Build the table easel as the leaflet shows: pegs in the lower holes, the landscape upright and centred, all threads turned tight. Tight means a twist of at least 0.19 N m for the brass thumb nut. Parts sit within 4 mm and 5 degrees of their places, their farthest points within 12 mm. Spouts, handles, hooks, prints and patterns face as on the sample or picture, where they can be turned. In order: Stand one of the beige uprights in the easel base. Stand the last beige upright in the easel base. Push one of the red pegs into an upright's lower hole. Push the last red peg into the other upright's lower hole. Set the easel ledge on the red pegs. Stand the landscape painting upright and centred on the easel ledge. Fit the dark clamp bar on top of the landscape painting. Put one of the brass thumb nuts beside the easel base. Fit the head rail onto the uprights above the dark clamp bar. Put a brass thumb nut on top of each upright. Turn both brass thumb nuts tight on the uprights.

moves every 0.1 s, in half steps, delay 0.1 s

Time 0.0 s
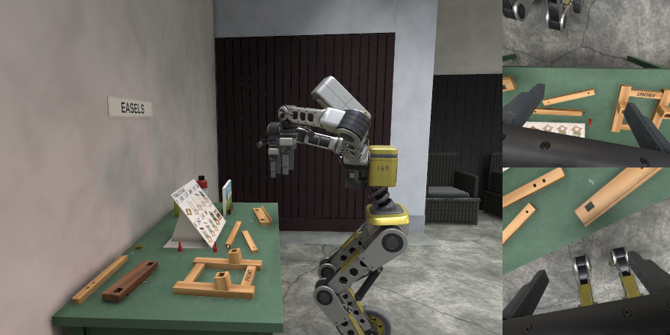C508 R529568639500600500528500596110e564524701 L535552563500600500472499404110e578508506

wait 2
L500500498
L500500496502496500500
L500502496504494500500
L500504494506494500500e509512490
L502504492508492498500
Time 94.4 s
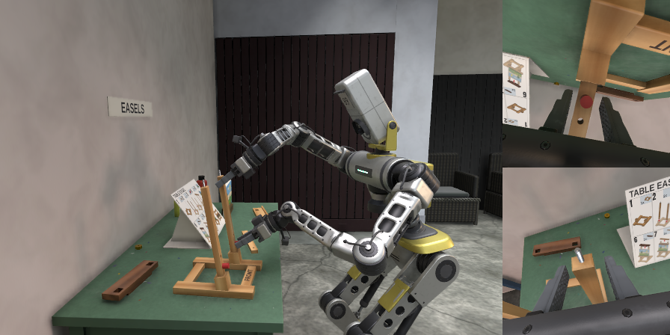C508 R472557530423563512516501599050e546517588 L486608526416553512485500401038e581597469

R520484497 L516498497
R528476494 L522496495
R532474494 L526496496
R530478496 L524496496
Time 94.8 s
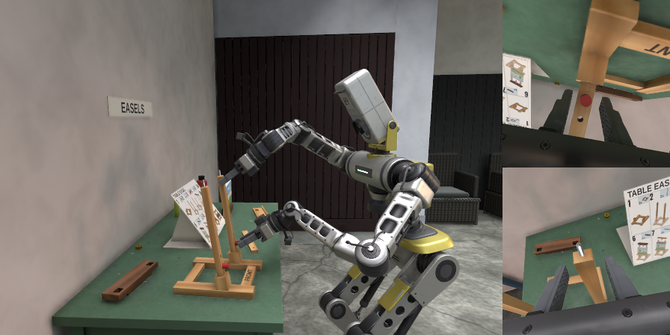C508 R477553529423563512516501599050e547514589 L490608526416553512485500401038e583598467

R522482497 L520498497
R510490499 L510500497
hold
L500500500
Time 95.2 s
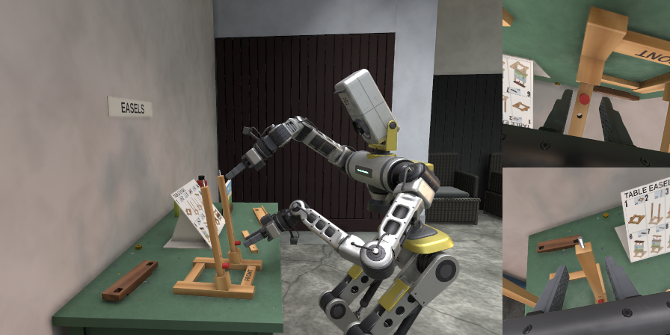C508 R481550528423563512516501599050e548512589 L494607525416553512485500401038e585598465

hold
hold
R502504504500500498500
R507508514500500494500
R516512527501500486500
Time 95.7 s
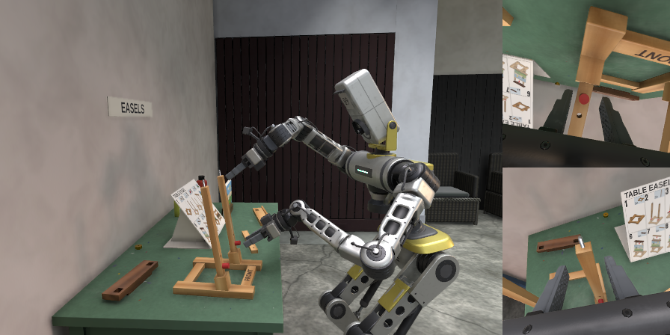C508 R481550529424564512516501599050e548512591 L494607525416553512485500401038e585598465

R526516540499500478500
R537520552498500472500e494486556
R548522561498498468500
R564520568498496464500
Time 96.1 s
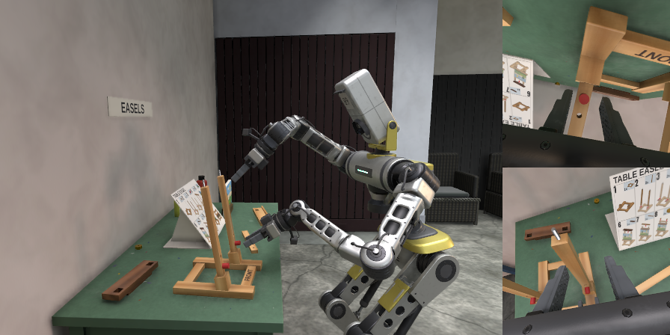C508 R488554539436576511516499599050e547510603 L494607525416553513485500401038e585598465

R575518575499492460500
R587512578499490458500
R597508580499488458500e510504597
R605504583499484460500e516506599
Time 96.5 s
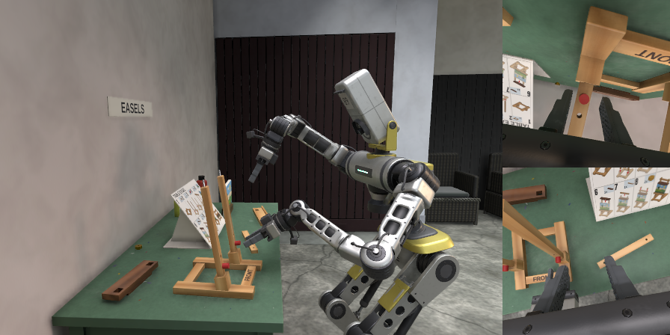C508 R505557555460591507509497600050e547510623 L494607525416553513485500401038e585598465

R607502581498482462500e520512597
R605500579498482466500
R600500574498482472500
R592500568500482476500
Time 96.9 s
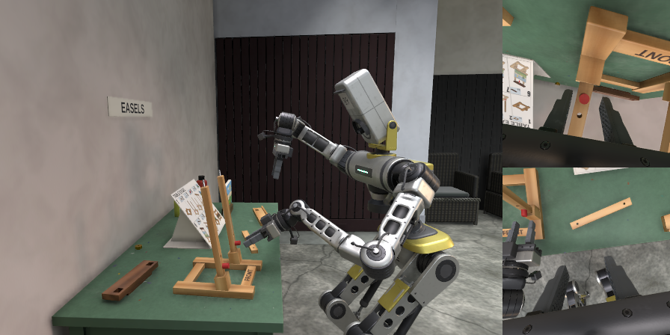C508 R528558572484599501495498600050e552514644 L494607525416553513485500401038e585598465

R579502557501484478500
R563502546501486482500
R548502535501490488500
R531502524501494492500
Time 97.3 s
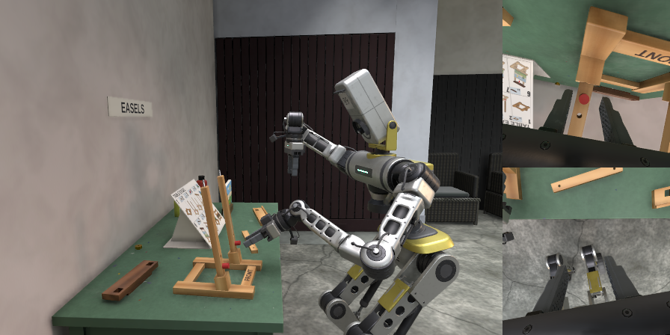C508 R544558584498600499483500599050e557518655 L494607525416553513485500401038e585598465

R513502511
hold
hold
L500500500500500500540
L500494500500502496500
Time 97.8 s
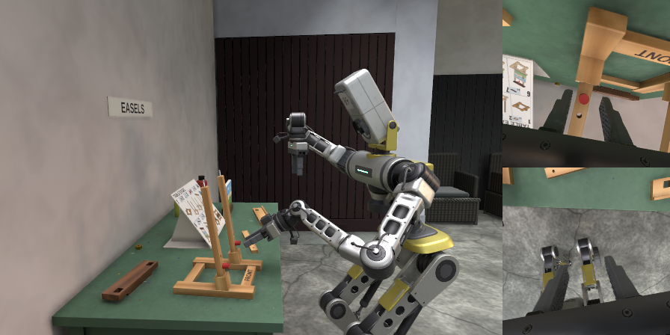C508 R547558586500600500481500598050e558519656 L494607525416553512485500401038e585598465

L498488500500502494500
L496476500501504488500
L498466504501506480500
L497452510500504474500
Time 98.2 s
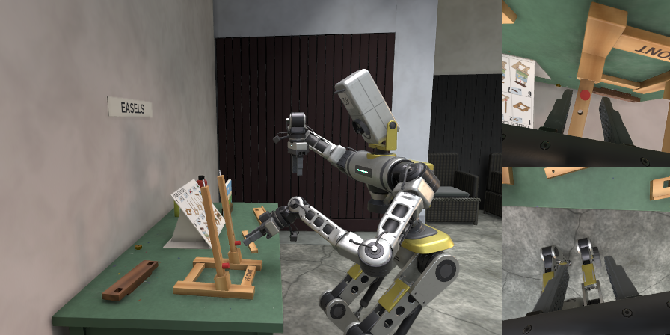C508 R547558586500600500481500598050e558519656 L493602525422561515482502402059e580594466

L497448518498502470500
L498446530496500468500
L500448538494498466500
L501450546492494467500
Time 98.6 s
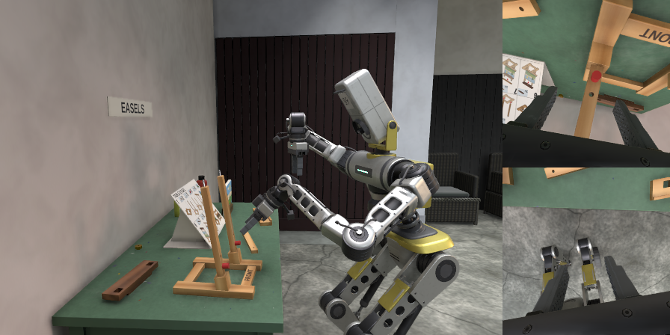C508 R547558586500600500481500598050e558519656 L493592530437576514483504402078e567582475

L501452552490492469500
L502454558488492469500
L502456560486492471500
L502462556483494477500
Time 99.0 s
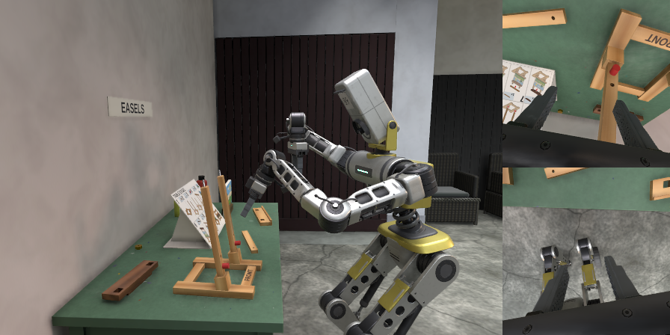C508 R547558586500600500481500598050e558519656 L493581542456590504489499401078e556566494

L503468548485496481500e486424569
L502478532491498487500e493442544
L499486518494500494500e498466528
L498494508e499482512
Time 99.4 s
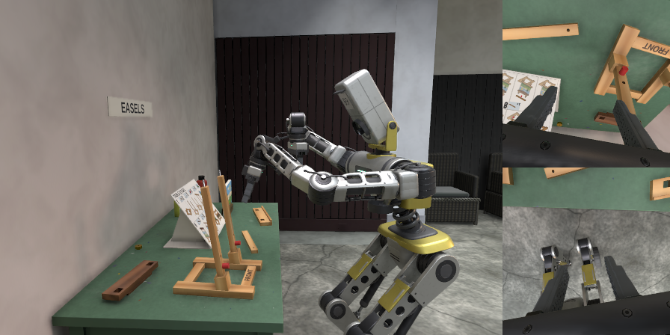C508 R547558586500600500481500598050e558519656 L494575551468595494491491401078e554554505

hold
hold
L500502500
B501500499
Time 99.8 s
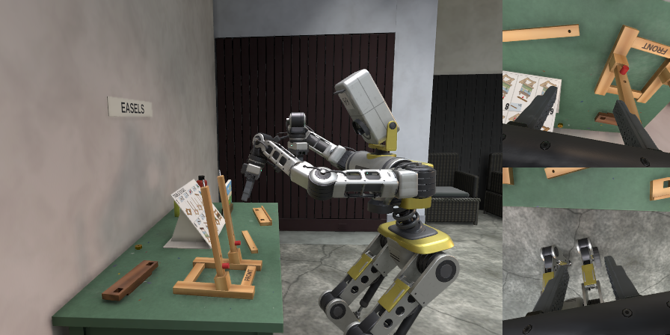C508 R547558586500600500481500598050e558519656 L493575551468595494490490401078e554553506

B506500492
R500500500 B514500478
L498502502 B524499462
B533498448
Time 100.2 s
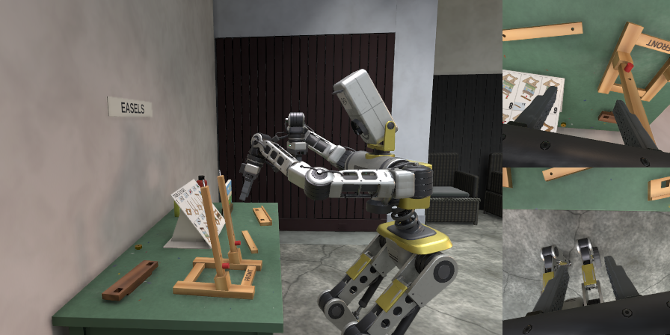C508 R544558589500600500486500599050e558519659 L489575557468595495486491401078e545553510

R500500502 B539498438
L498500502 B542498432
L500500502 B543497431
B542497433
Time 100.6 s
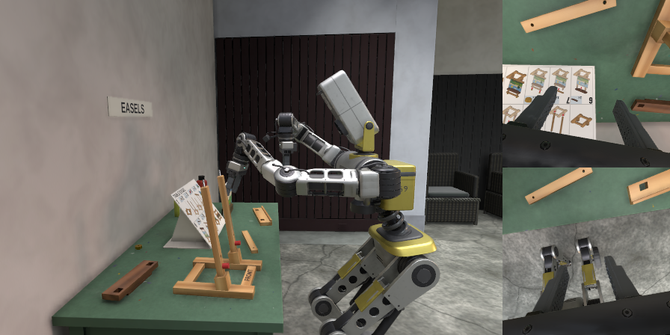C508 R534558604500600500505500600050e562519670 L474575583468595502468491406078e519553526

B538498439
B532499449
B524499462
B514499477
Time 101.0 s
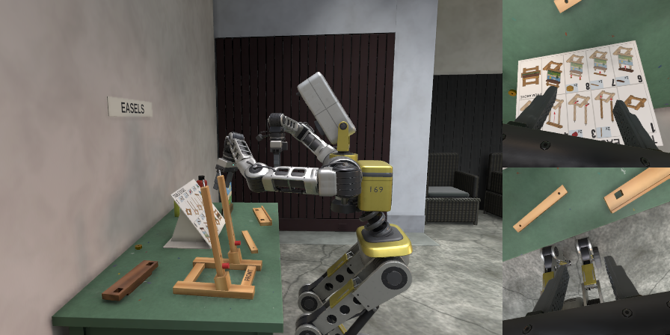C508 R527558618500600499522500598050e566519678 L465575608469595507452490413078e501553543

L501498497 B505500491
R499500498 L500498496 B500500493
B499500484
B499500472
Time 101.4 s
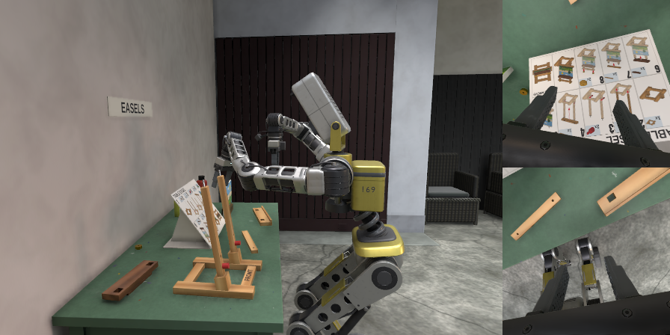C508 R527558621500600500526500597050e569519679 L465575613469595508448491415078e499553546

R503500501 L502500504 B500500462
B500500452
B501500444
R501500502 B501500437
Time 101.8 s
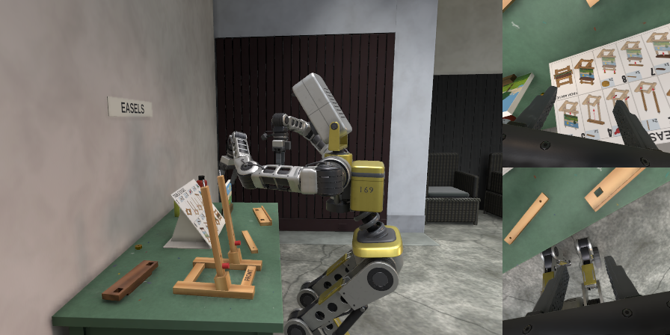C508 R538558630500600500540500592050e586519682 L474575632470595513436491424078e498553560

B500500431
L501500502 B500500426
B500500423
B500500422
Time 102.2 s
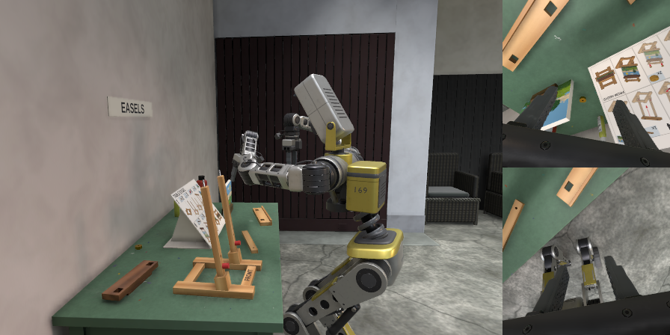C508 R552558639500600500557500582050e613519680 L490575653473595518423490437078e501553580

B500500422
B500500423
B500500426
B500500430
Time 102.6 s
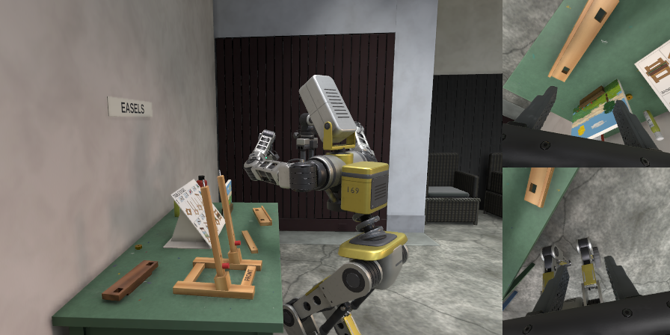C508 R572558647500600500575500566050e640519671 L515575675478595524410490457078e508553601

B500500436
B500500443
B500500452
L498500499 B500500461
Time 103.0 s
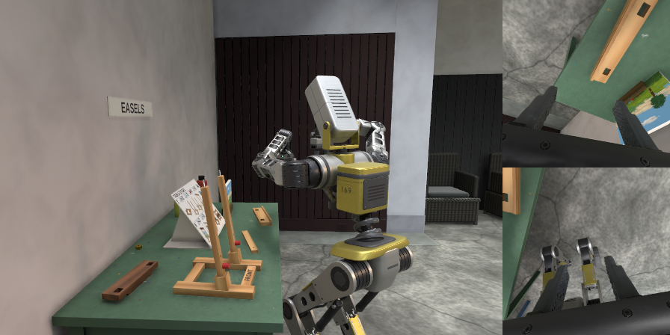C508 R588558649500600500586501551050e659519661 L538575687483595528404490475078e516553615

B500500470
R498500499 L498500499 B500500480
L498500499 B500500491
L496500499
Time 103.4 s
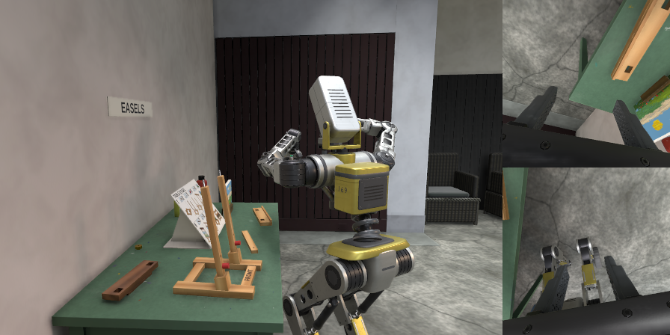C508 R595558649500600500590500544050e666519656 L548575691486595529402490483078e520553620

hold
hold
hold
L494508500499500497500
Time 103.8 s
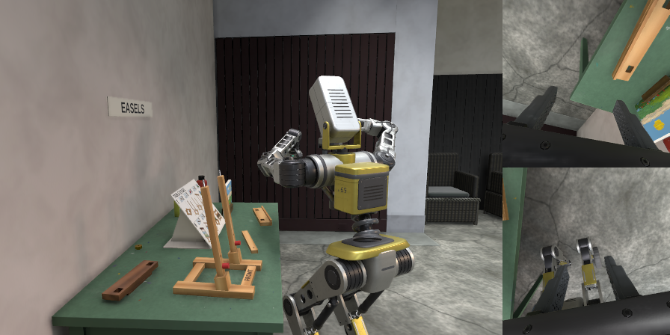C508 R595558649500600500590500544050e665519657 L548575691486595529402490483078e519553620

L486520497e479504495
L472538497496502494500e463510490
L460554495492504491500
L446570492489502490500
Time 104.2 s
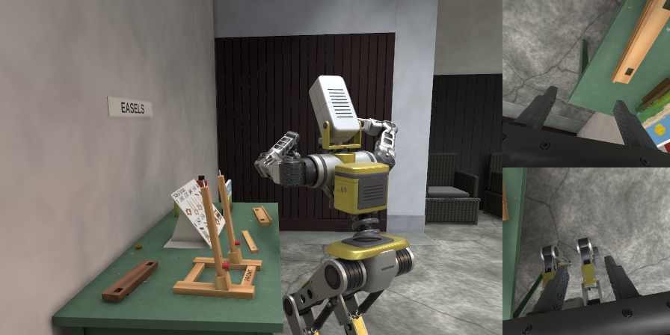C508 R595558648500600500590500544050e666519657 L543581690489596527402493484078e513556618

L439576487487502489500
L433578486486502493500
L432578483483502494500
L432578481482500496500
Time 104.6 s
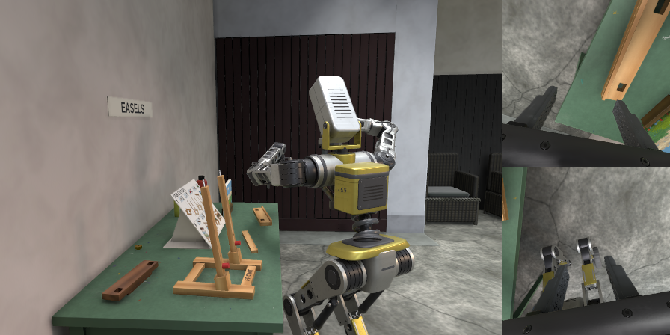C508 R595558649500600500590500544050e665519657 L529598687496598517401498486078e505565614

L431576479482500498500
L439568479484500499500
L451558481486500497500
L467540486491500497500
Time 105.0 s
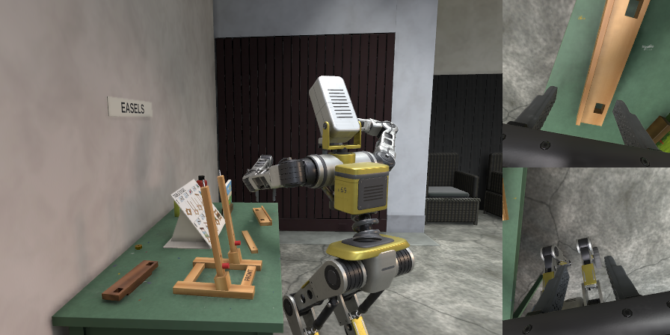C508 R595558649500600500590500544050e665519657 L516613683498600504401499487078e502570611

L479524493
L491510497498500499500
hold
hold
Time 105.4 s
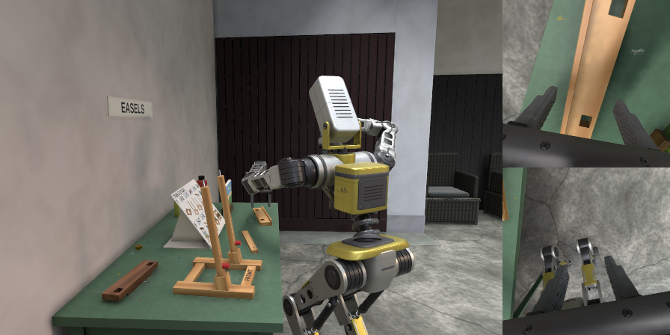C508 R595558649500600500590500544050e665519657 L511618681500600500401500486078e502571610

hold
hold
L500506500
L500512500
L500524500
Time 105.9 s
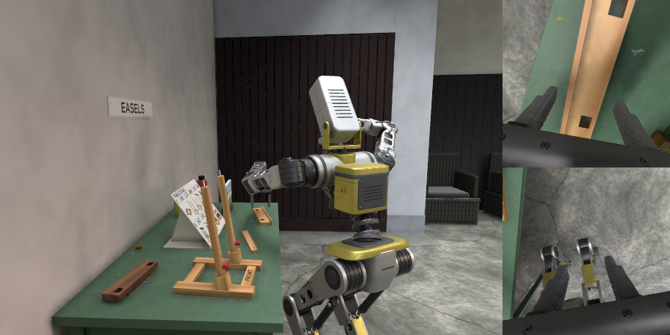C508 R595558649500600500590500544050e665519657 L512619681500600500401500486078e502572610

L499532502
L499536502
L497536501
L498528499
